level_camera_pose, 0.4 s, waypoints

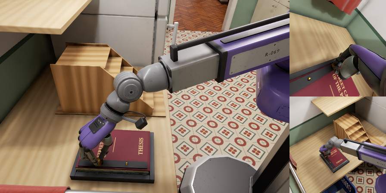R -110 508 354, 1 100 0, -82 1 -57, 6, tips 12 37 120, 23 58 122, 5 58 121, -8 28 66, -17 31 57. Base. Camera 576, 3 62 79, 100 -4 0
R472627338501600500418501443006t500500500i500500500m500500500r500500500l500500500 B500500500

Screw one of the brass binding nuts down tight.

R472628338501600500400500509000t504512495i499497499m500496499r500500499l501500500
